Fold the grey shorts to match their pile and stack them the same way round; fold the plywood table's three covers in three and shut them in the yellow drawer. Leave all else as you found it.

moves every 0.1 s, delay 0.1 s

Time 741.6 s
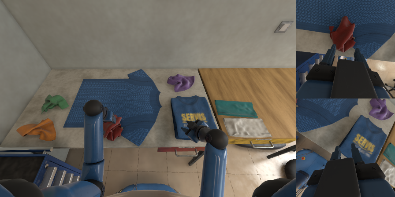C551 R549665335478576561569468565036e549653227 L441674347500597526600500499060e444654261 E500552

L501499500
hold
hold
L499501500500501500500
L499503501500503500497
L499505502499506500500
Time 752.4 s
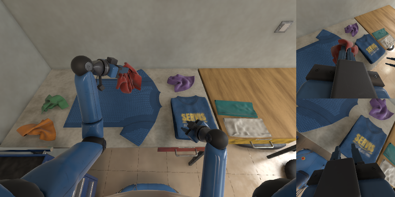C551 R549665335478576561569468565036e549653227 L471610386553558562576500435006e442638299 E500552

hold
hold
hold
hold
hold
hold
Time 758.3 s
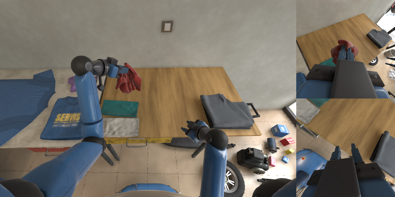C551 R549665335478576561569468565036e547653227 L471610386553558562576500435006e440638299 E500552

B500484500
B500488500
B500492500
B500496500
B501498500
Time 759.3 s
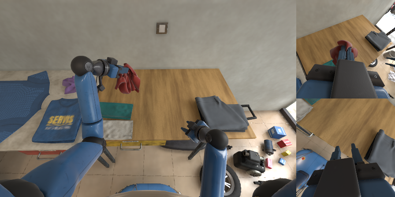C551 R549665335479576561569467565036e549653227 L471610386553557562576500435006e442638298 E500552

B533484500
B534484500
B534484500
B533484500
B531485500
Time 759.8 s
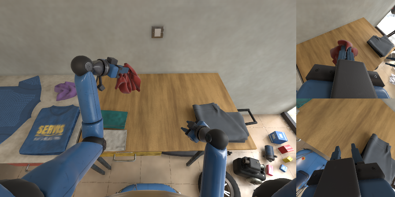C551 R549665335478576561569468565036e549653227 L471610386553558562576500435006e442638299 E500552

B527487500
B523489500
B518491501
B511495500
B505498500
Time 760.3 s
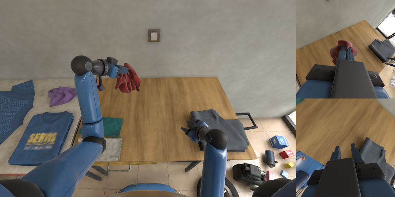C551 R549665334478576561569468565036e548653226 L471610385553558562576500435006e441638297 E500552

hold
hold
hold
hold
hold
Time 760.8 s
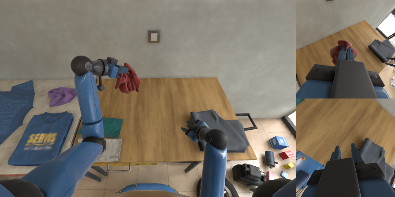C551 R549665335478576561569468565036e549653228 L471610386553557562576500435006e442638299 E500552

hold
hold
hold
hold
hold
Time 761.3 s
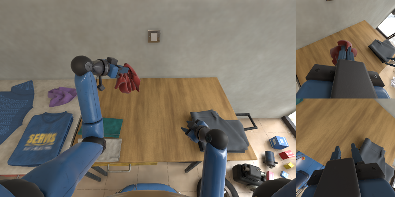C551 R549665335478576561569468565036e549653227 L471610386553558562576500435006e442638299 E500552

hold
hold
hold
hold
hold
hold
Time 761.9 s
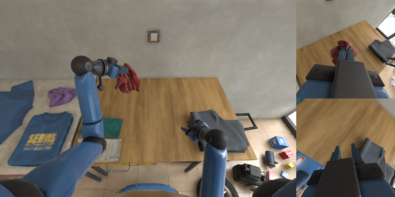C551 R549665335478576561569468565036e549653227 L471610386553558562576500435006e442638299 E500552

hold
R499499502500500501500
R498498504500499502500 L501500501
R496497507501499503500 L503500502
R494496510502498504500 L504499502
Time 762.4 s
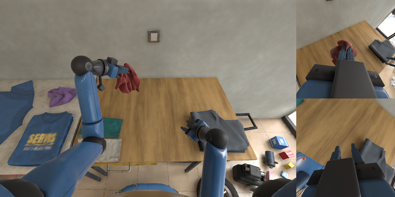C551 R549665336477576561569469565036e549653228 L471610386553558562576500435006e442638299 E500552

R493495513502498506500 L504499503
R492494516502498507500 L505500504
R490492519502497508500 L506500504
R488492521503496509500 L507500505
R488491522503496510500 L507500505500499500500
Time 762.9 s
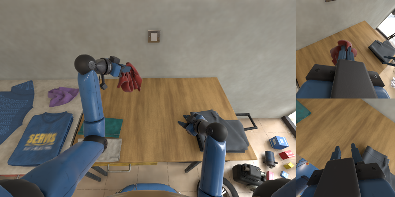C551 R544661345464569562569475568036e551655239 L474610388553558562576500435006e444637300 E500552

R488490523503496511503 L507500505
R487490524503496511500 L508499506
R486490525503496511500 L508499506
R486490525504496511500 L507499506
R486490525504496511500 L508500506
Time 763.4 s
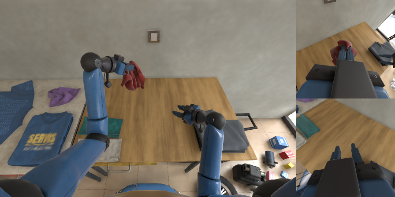C551 R536656359446556562568486572036e553655251 L478610391553558562576500435006e446636302 E500552

R487490524503496511500 L508500505500499500500
R488491523503496511500 L507499505
R488491522503496510500 L507499505
R488491521503497509500 L507500505
R490493519503497508500 L506500504
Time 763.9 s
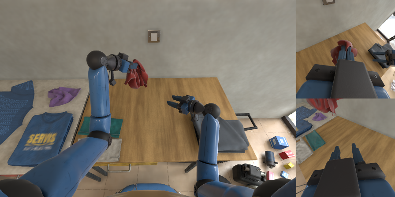C551 R529651372431540560564495576039e555654263 L482610395552558563577500436006e448634303 E500552

R491494516502497507500 L505499503
R492494513502498506500 L504499503
R494495511502499505500 L503499503
R496496508501499504500 L502499501
R498498504 L502500500
